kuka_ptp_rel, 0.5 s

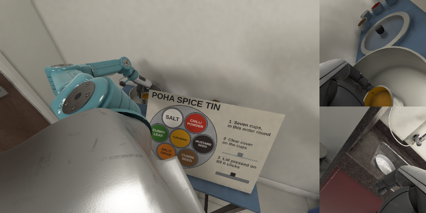R joints 7 94 -13 120 49 -73 88, 415 -500 1000, 0 -1 -100, 67 -74 0, 96, tips 15 -12 123, 21 106 124, 4 106 125. L joints 121 120 -126 77 116 -56 -70, 234 655 893, 0 0 -100, -96 28 0, 36, tips 14 -12 124, 15 -81 125, 6 -45 63. Torso joints 340. Base. Head 68 45. Camera 87 75 1398, 26 66 -71, 93 -37 0

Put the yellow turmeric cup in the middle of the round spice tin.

L: PTP_REL {A1 -0.15, A2 0.05, A3 0.16, A4 0.19, A5 -0.05, A6 0.01, A7 0.14}
L: GRIP(40.5)
L: SET_thumb({thumb_x -0.9, thumb_y 14.0, thumb_z 1.1})
L: SET_index({index_x -1.1, index_y -12.7, index_z 0.9})
